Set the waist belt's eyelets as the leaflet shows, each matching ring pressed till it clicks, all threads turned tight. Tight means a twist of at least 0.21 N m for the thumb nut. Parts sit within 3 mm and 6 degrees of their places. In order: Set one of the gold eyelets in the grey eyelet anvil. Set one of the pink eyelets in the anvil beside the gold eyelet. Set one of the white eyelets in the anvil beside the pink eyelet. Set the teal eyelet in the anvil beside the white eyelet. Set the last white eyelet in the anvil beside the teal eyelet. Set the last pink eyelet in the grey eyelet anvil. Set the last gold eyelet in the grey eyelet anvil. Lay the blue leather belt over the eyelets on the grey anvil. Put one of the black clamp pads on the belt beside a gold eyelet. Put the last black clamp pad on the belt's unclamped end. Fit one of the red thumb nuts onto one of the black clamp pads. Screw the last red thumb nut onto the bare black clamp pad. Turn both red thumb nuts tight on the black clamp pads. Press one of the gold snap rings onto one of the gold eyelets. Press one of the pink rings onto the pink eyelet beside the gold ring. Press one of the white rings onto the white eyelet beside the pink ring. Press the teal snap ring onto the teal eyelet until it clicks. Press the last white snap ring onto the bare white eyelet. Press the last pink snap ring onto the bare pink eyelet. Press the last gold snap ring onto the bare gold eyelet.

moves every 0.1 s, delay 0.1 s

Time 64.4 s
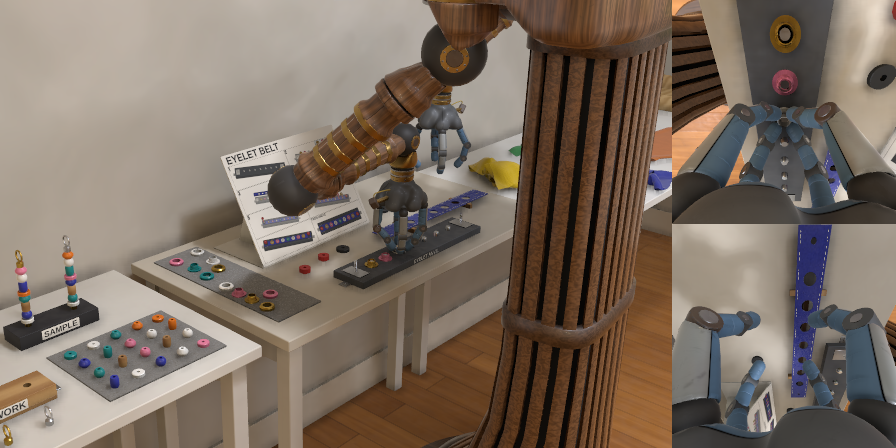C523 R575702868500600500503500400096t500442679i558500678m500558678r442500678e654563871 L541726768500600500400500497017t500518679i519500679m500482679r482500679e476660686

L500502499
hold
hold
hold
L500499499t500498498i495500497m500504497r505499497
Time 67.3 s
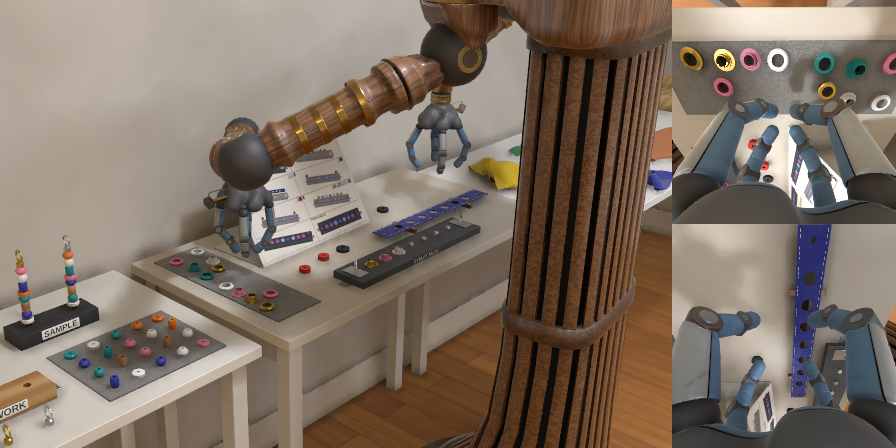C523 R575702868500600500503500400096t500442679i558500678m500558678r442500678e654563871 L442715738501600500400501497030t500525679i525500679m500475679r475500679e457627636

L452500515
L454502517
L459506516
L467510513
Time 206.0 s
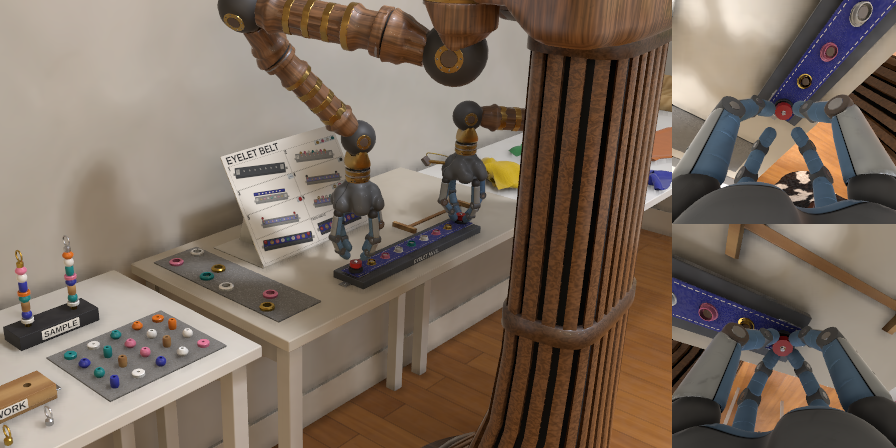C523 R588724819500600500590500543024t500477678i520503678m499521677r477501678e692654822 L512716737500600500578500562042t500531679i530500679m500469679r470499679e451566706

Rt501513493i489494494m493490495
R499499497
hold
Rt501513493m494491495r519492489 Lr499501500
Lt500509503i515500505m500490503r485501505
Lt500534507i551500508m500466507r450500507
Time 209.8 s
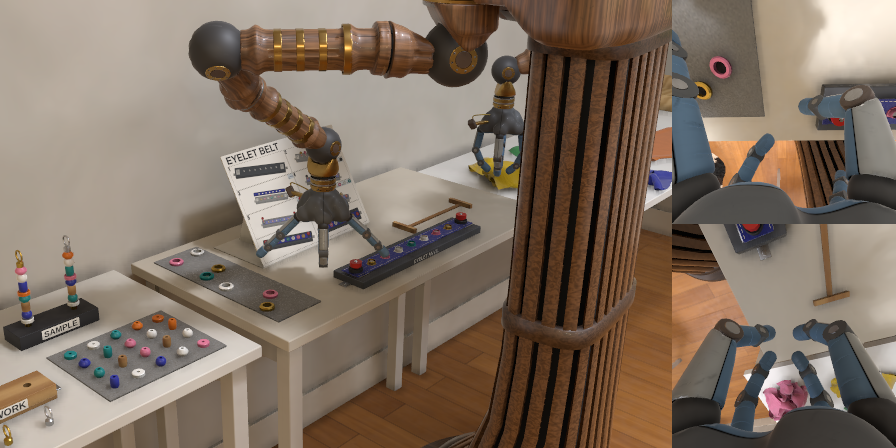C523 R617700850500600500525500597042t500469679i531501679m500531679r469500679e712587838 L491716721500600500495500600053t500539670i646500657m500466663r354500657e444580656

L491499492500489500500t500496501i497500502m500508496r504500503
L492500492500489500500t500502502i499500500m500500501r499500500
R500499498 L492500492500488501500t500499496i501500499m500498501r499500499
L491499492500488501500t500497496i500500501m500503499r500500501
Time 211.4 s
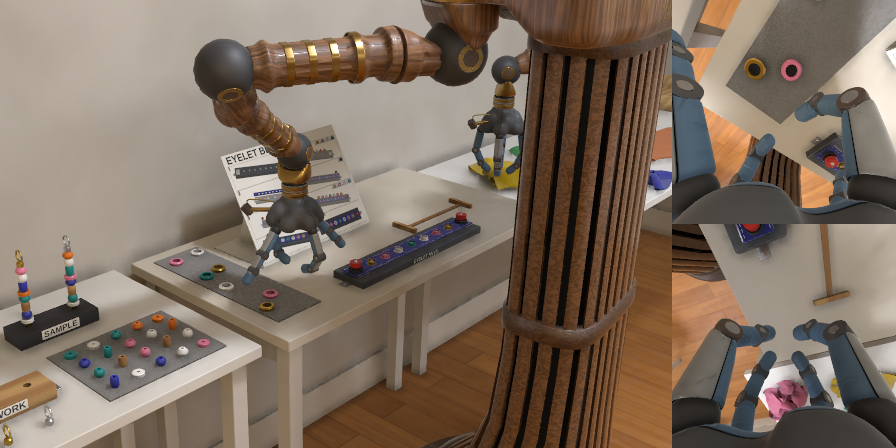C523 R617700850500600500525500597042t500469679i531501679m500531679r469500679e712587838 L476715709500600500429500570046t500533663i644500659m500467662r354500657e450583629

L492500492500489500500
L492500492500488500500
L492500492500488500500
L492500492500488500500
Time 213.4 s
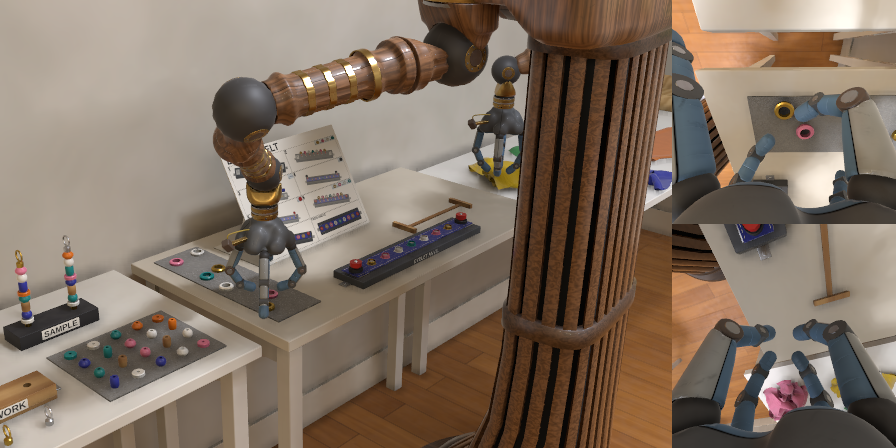C523 R617700850500600500525500597042t500469679i531501679m500531679r469500679e712587838 L460724697500600500400500497046t500533663i644500659m500467662r354500657e460596610

L500510500
L500506499
hold
hold
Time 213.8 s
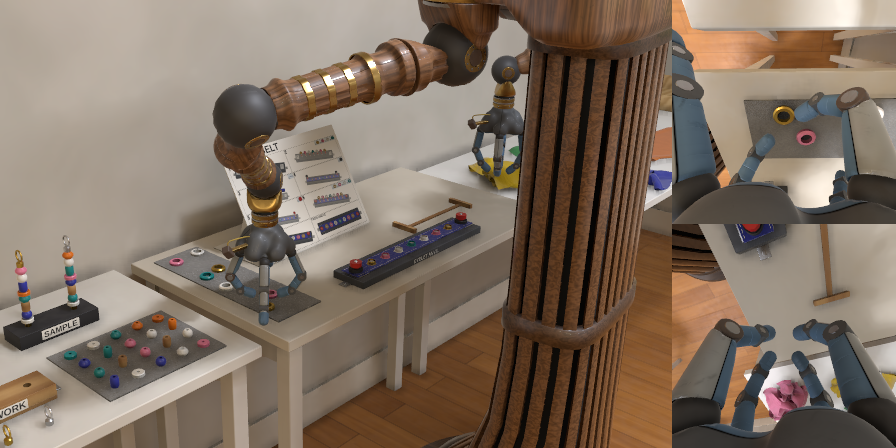C523 R617700850500600500525500597042t500469679i531501679m500531679r469500679e712587838 L460728697500600500400500497046t500533663i644500659m500467662r354500657e460599611

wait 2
L501500500
R501500500
L501499500
hold
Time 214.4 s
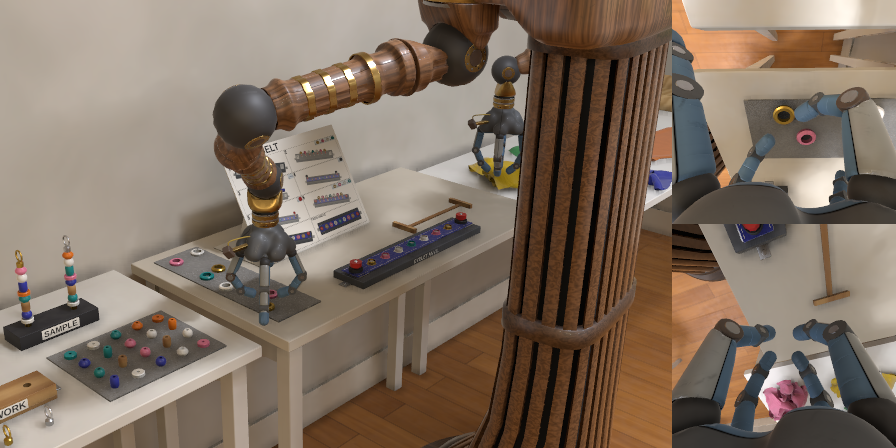C523 R617700851500600500525500597042t500469679i531501679m500531679r469500679e712587838 L460728697500600500400500497046t500533663i644500659m500467662r354500657e460599611

hold
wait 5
L501505499500499500500
L501509499
L501511499
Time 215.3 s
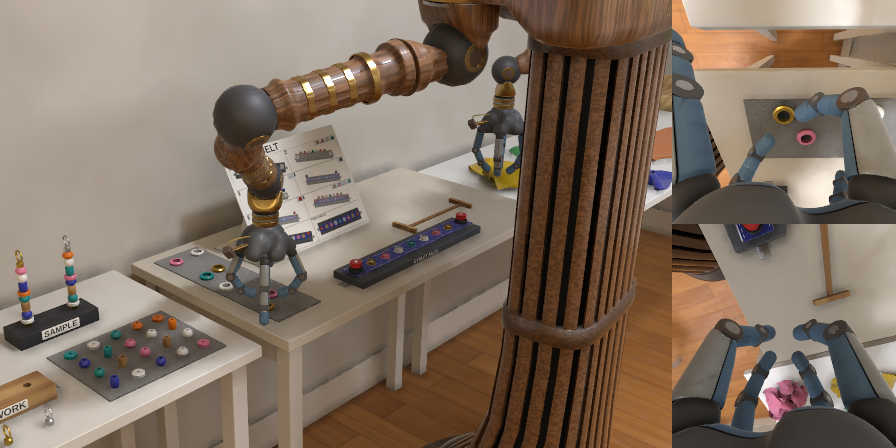C523 R617700851500600500525500597042t500469679i531501679m500531679r469500679e712587838 L460728697500600500400500497046t500533663i644500659m500467662r354500657e460600611

L500512499501500500500
L501510500
L501508500t500498500i502500498m500502500
L500505499500500500500t500496500m500504500
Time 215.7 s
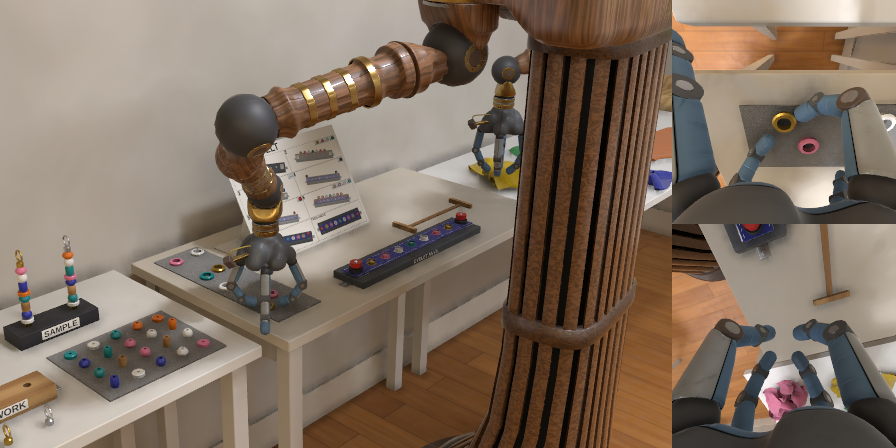C523 R617700851500600500525500597042t500469679i531501679m500531679r469500679e712587838 L460734697500600500400500497046t500533663i644500659m500467662r354500657e461604611

L500503499m500504500
Lt500496500m500504500
Lt500495500m500504500
Lt500495500m500504500
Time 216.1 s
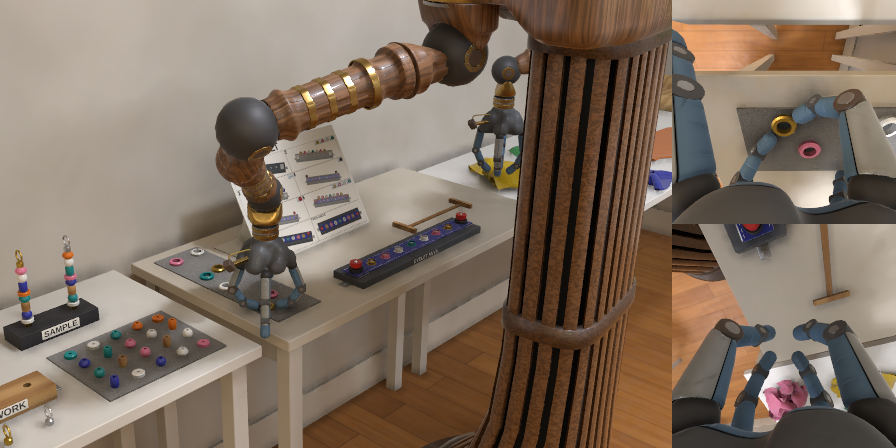C523 R617700851500600500525500597042t500469679i531501679m500531679r469500679e712587838 L460735697500600500400500496038t500529663i643500660m500471662r354500657e461605612

Lt500495500m500505500
Lt500500499m501500500
Lt500499498i502500498m500503498r502500502
L501499499t500497497i499500501m500505496r506500506
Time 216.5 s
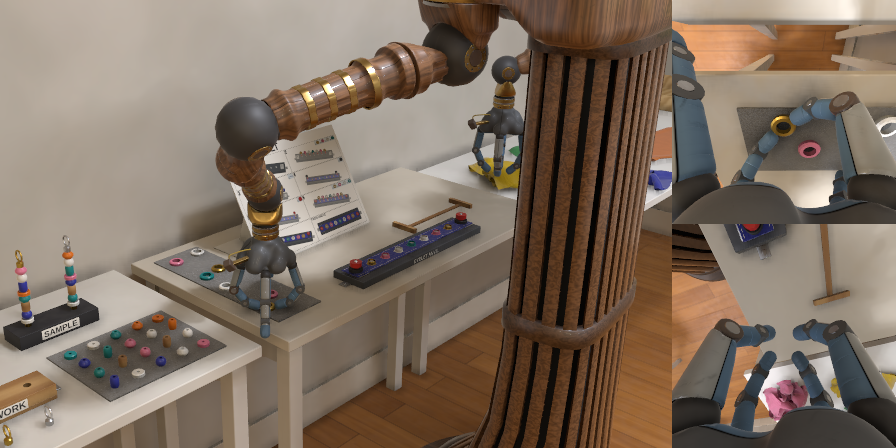C523 R617700851500600500525500597042t500469679i531501679m500531679r469500679e712587838 L460735697500600500400500497032t500525663i643500660m500474663r354500657e461605612

L501493499i497500502m500505497r508500506
L501485500t500497499i497500503r507500506
L503478503i497500503r506500505
L509474507t500497498i493500505m500505497r508500506
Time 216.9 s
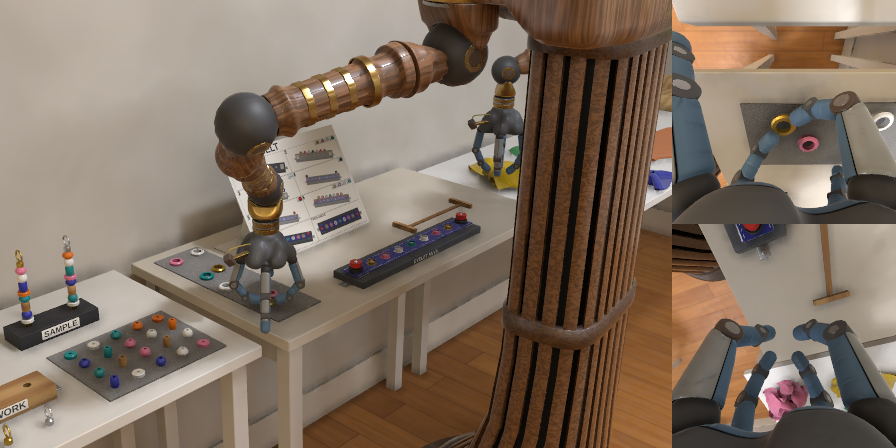C523 R617700851500600500525500597042t500469679i531501679m500531679r469500679e712587838 L460731697500600500400500497029t500524662i640500663m500475662r362500664e460603611

L519478515t500496498i495500504m500506497r505500504
L528483524t500495497i496500503m500507496r504500502
L534489530i499500500m500508496r504500502
L537493532i498500501r504500502
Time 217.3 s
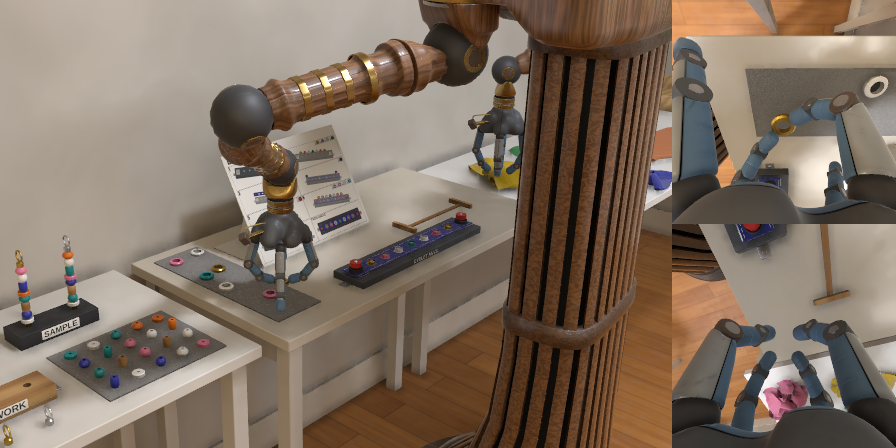C523 R617700851500600500525500597042t500469679i531501679m500531679r469500679e712587838 L470722706500600500400500496029t500524662i633500669m500475662r369500669e458600614

L538495533i496500502r508500505
L538497533t500494497i493500504r508500505
L538498532i492500504r508500504
L538499532i492500504m500509495r504500502
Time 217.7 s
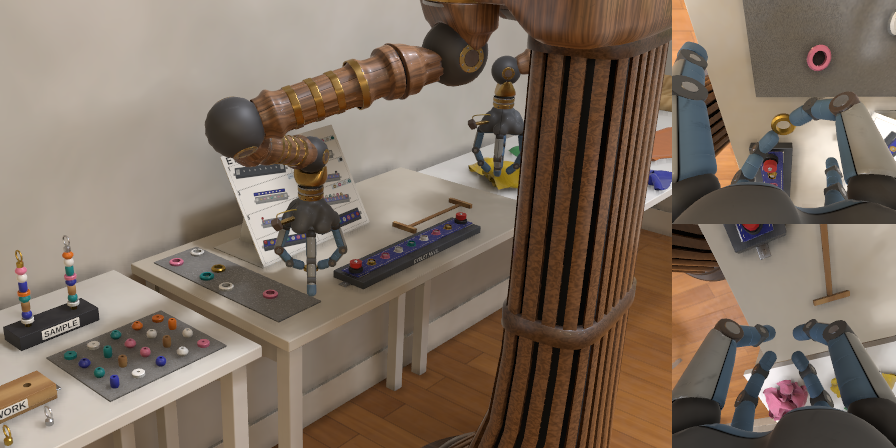C523 R617700851500600500525500597042t500469679i531501679m500531679r469500679e712587838 L487720721500600500400500496029t500524663i627500672m500475662r377500674e454609628

L538499532i493500503r503500501
L538499532i493500503r504500501
L538499531
L537500529
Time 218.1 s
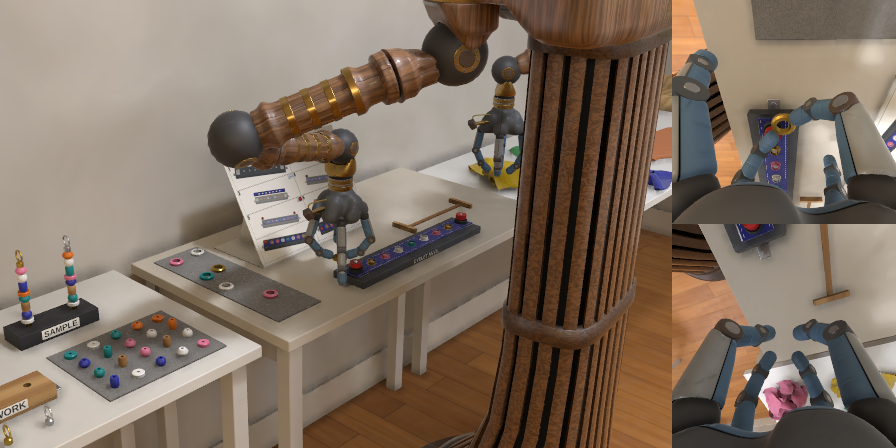C523 R617700851500600500525500597042t500469679i531501679m500531679r469500679e712587838 L504720736500600500400500496029t500524663i617500676m500475663r383500676e452620647

L535501525
L531502520
L526505514
L519508509
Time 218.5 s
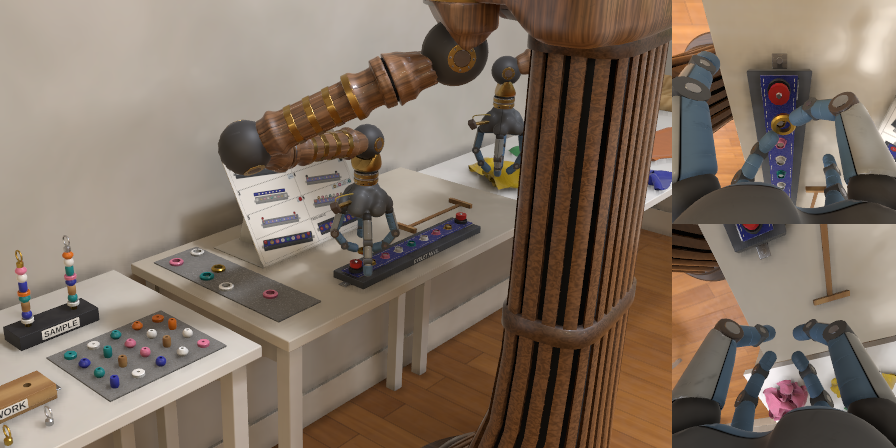C523 R617700851500600500525500597042t500469679i531501679m500531679r469500679e712587838 L519721746500600500400500496029t500524663i616500677m500475663r384500676e454630666

L510510505
L503509501
L501505498
hold
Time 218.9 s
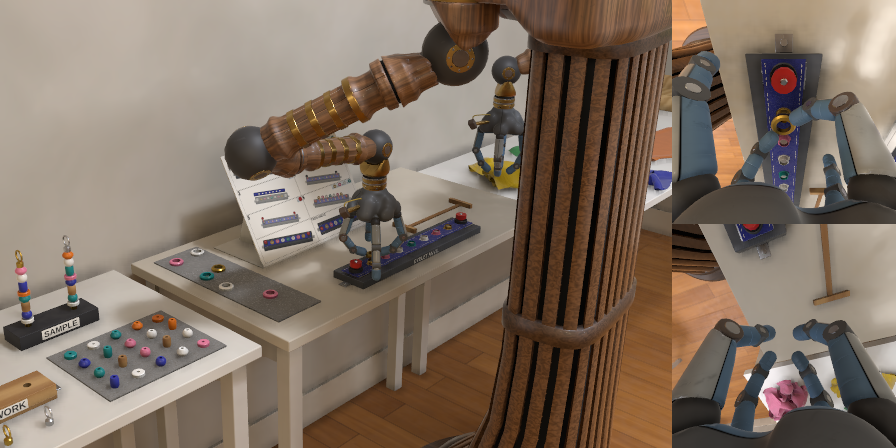C523 R617700851500600500525500597042t500469679i531501679m500531679r469500679e712587838 L523725749500600500400500496029t500524663i616500677m500475663r384500676e456634671

hold
hold
hold
L498502499
L497504498
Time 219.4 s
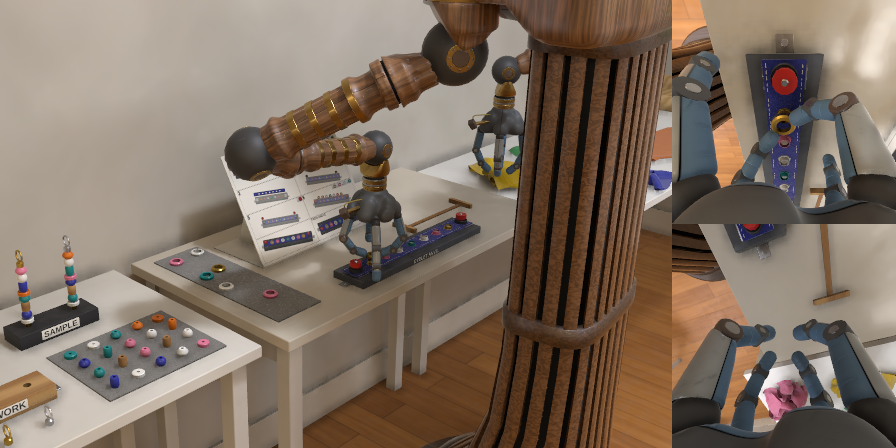C523 R617700851500600500525500597042t500469679i531501679m500531679r469500679e712587838 L523725749500600500400500497029t500524663i616500677m500475663r384500676e456635670

L498504498
L499504498
L500504499
L500503499
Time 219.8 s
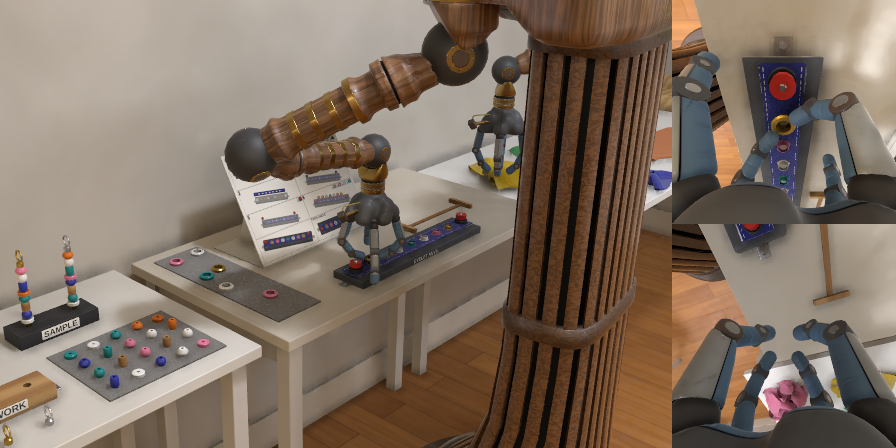C523 R617700851500600500525500597042t500469679i531501679m500531679r469500679e712587838 L522727748500600500400500497029t500524663i616500677m500475663r384500676e456635670

L500502499
L500502498
L500502498
L500502499
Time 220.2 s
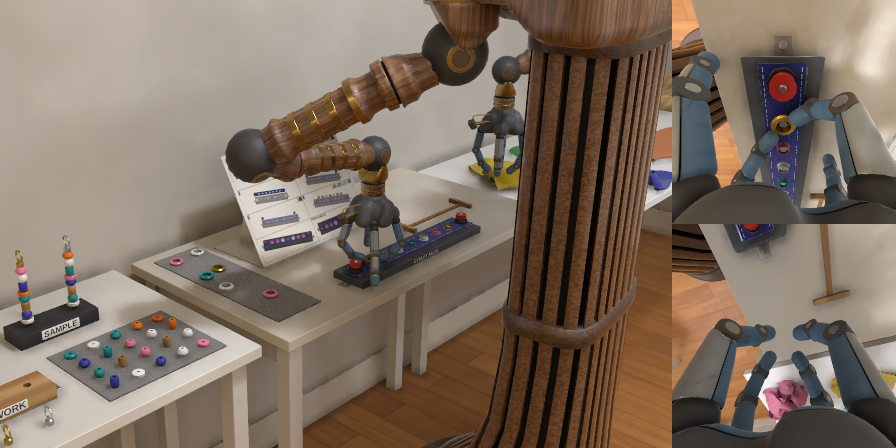C523 R617700851500600500525500597042t500469679i531501679m500531679r469500679e712587838 L522728748500600500400500497029t500524663i616500677m500475663r384500676e457635670

L500502499
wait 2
L500503498t500490493i504500499m499516489r496500499
L500505498t500484488i504500498m499525481
L500507499t500481485i502500499m499529477r499500500
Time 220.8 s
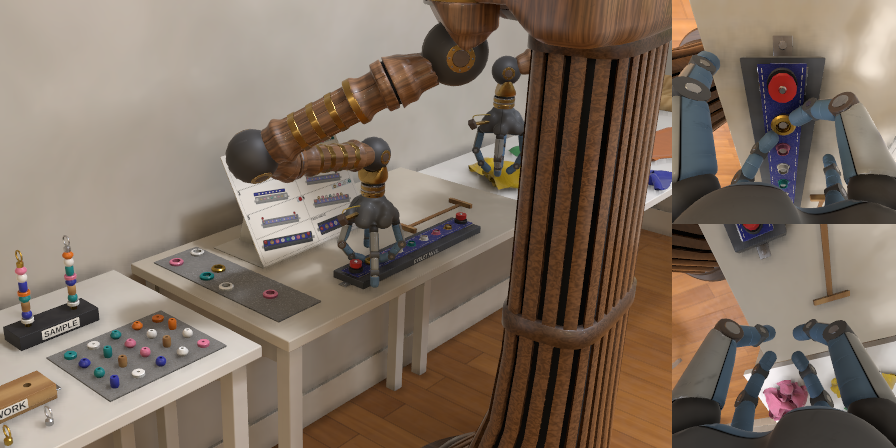C523 R617700851500600500525500597042t500469679i531501679m500531679r469500679e712587838 L522729748500600500400500497029t500523663i617500676m500475663r383500676e457636670

L500508499i498500501r502500501
L500509499m500529477r503500501
L500510499i497500501r503500501
L500511499
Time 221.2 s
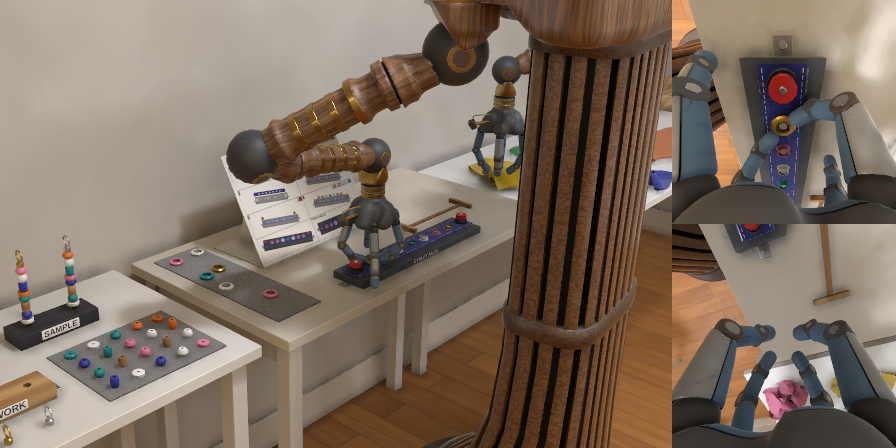C523 R617700851500600500525500597042t500469679i531501679m500531679r469500679e712587838 L522729748500600501400500497029t500523662i618500676m500475662r382500676e457636670

hold
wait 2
L500506499
L500502498
L500499499
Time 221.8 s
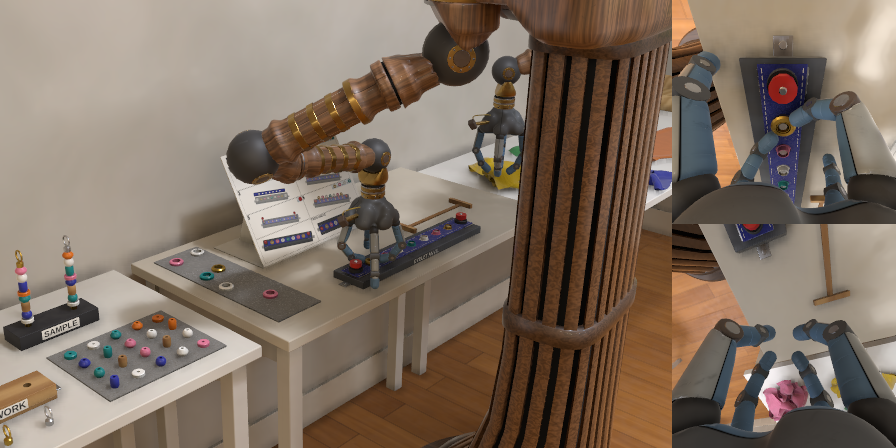C523 R617700851500600500525500597042t500469679i531501679m500531679r469500679e711587838 L522730748500600500400500496029t500524661i616500677m500475661r384500677e457636670

L500496499
hold
hold
hold
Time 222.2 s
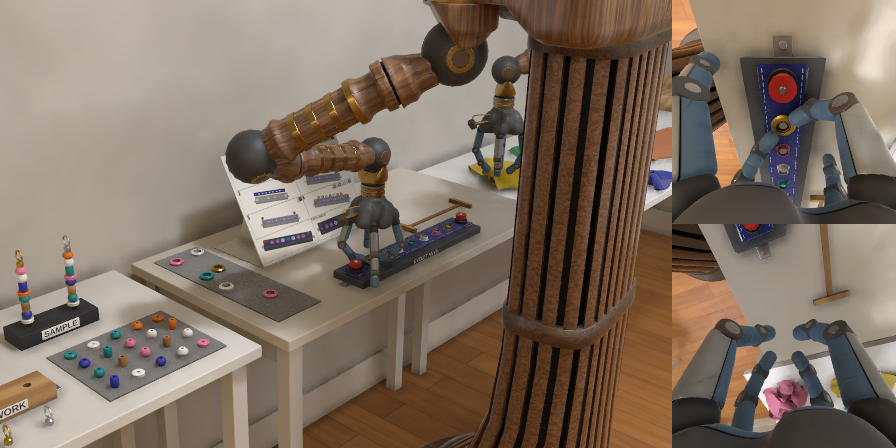C523 R617700851500600500525500597042t500469679i531501679m500531679r469500679e712587838 L522729748500600500400500496028t500523663i616500677m500475663r384500677e457636670

hold
L500497499t500490493m500516489
Lt500500499m500501500
L500497499t500501500m500499500
Lt500502500m500498500
Lt500503500m500497499
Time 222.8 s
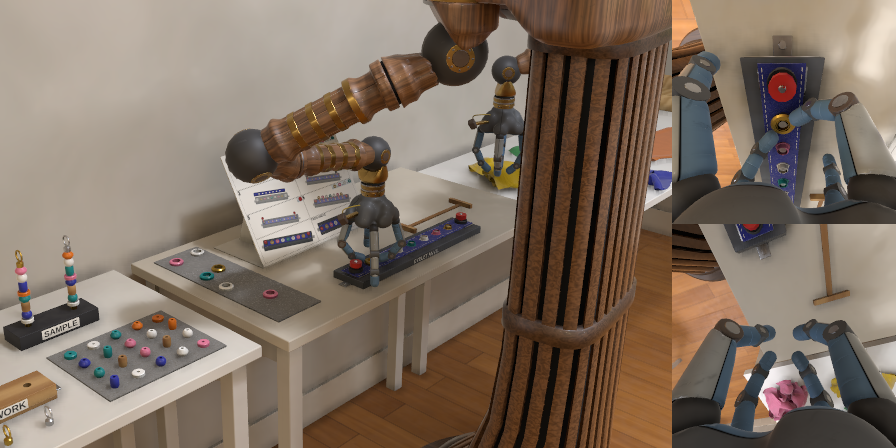C523 R617700851500600500525500597042t500469679i531501679m500531679r469500679e712587838 L522728748500600500400500497029t500523663i616500677m500474663r384500677e457636670

L500497498t500507500i510500495m500494500r490500495
L500485498t500508500i520500489m500494500r481500489
L497473496r480500488
L484471489i515500490r482500488
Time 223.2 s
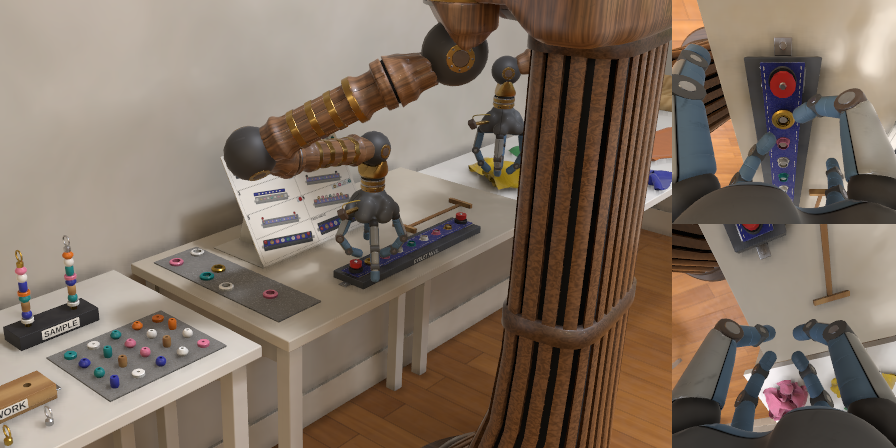C523 R617700851500600500525500597042t500469679i531501679m500531679r469500679e712587838 L521724748500600500400500496043t500531663i629500670m500469663r371500670e456634670

L470477481i512500491r488500491
L461486476i510500492r492500494
L457494474r496500496
L456498473r498500498
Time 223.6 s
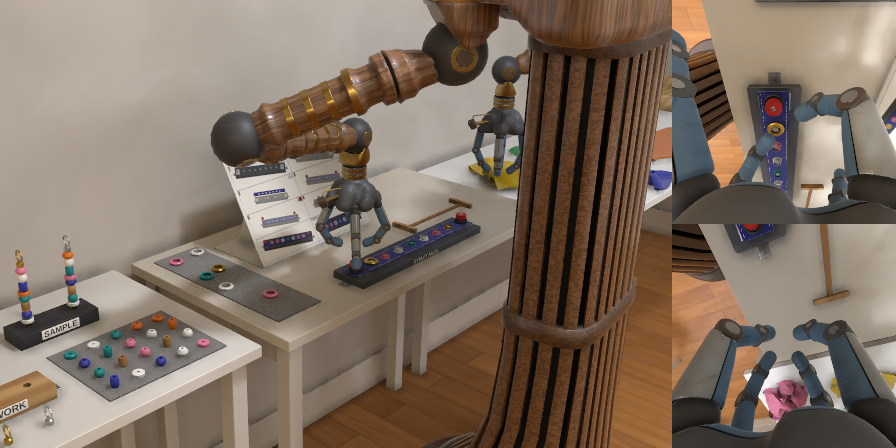C523 R617700851500600500525500597042t500469679i531501679m500531679r469500679e712587838 L507715740500600501400500497046t500533663i644500659m500467663r355500659e451623657

L457500473
L457500473i501500499r497500497
L456500473r497500497
L457500473r497500497
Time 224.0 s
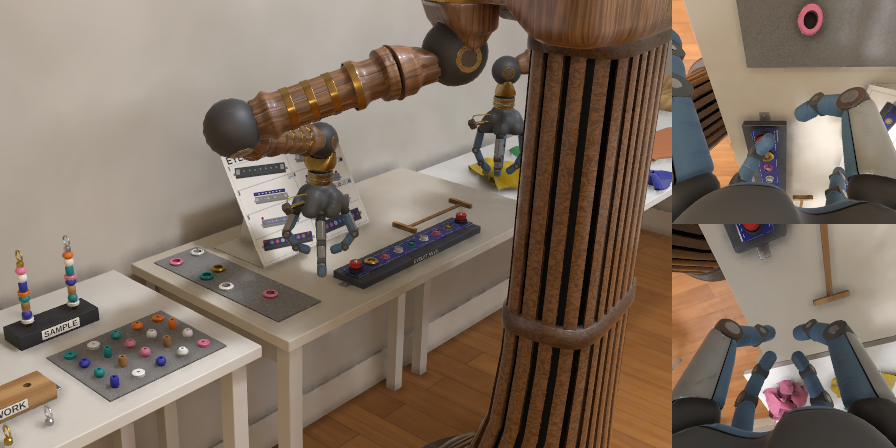C523 R617700851500600500525500597042t500469679i531501679m500531679r469500679e712587837 L488715729500600500400500497046t500533663i645500658m500467663r359500662e451612639

L457500474
L457504474r497500497
L459509475r494500495
L470518481
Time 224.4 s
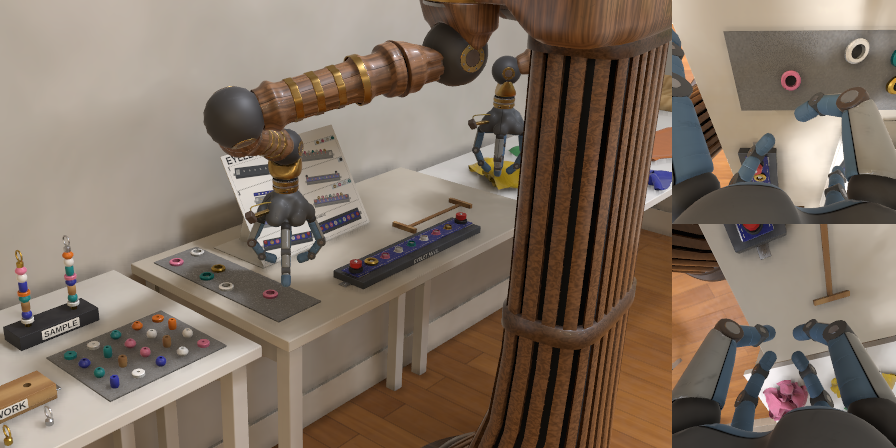C523 R617700851500600500525500597042t500469679i531501679m500531679r469500679e712587837 L468716717501600500400501497046t500533663i646500657m500467663r361500663e454603625

L482525488r495500496
L492523494r497500497
L498517498
L501509500
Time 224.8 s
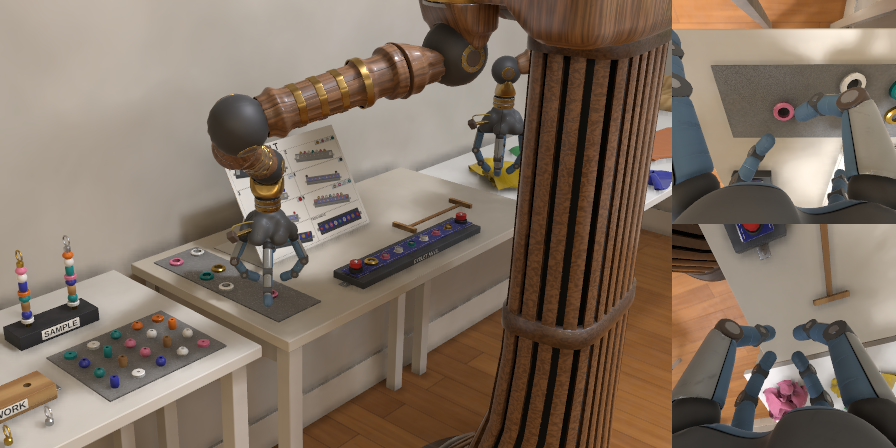C523 R617700851500600500525500597042t500469679i531501679m500531679r469500679e712587838 L461726713501600500400501497046t500533663i646500657m500467663r355500659e456606621

hold
L501499499
hold
hold
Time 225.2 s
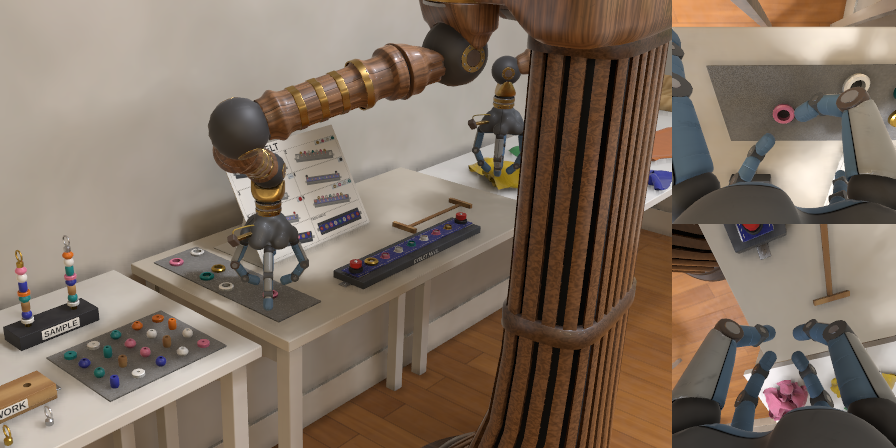C523 R617700851500600500525500597042t500469679i531501679m500531679r469500679e712587838 L461728713500600500400500497046t500533663i646500657m500467663r354500658e456607621

hold
L501504499
L502509499
L501512499
L501512499
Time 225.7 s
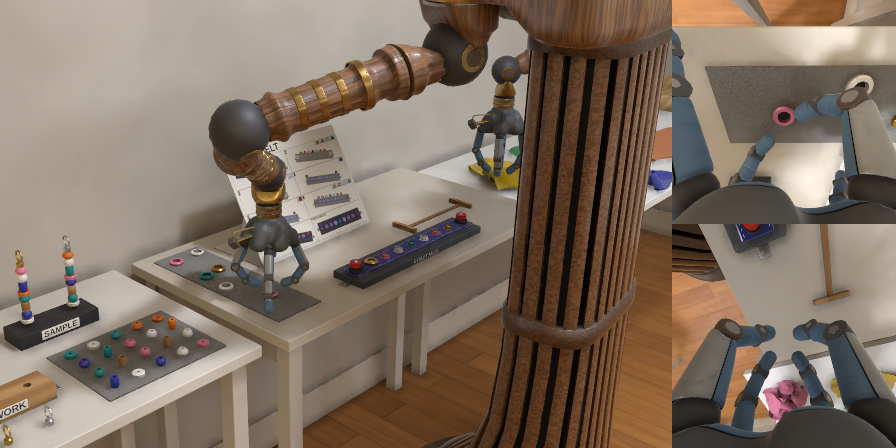C523 R617700851500600500525500597042t500469679i531501679m500531679r469500679e712587838 L461730713500600500400500496046t500533663i646500657m500467663r354500657e456609622

L501510499
L500508499t500498500m500503500
L500505499t500496500m500505500
L501503499m500505500
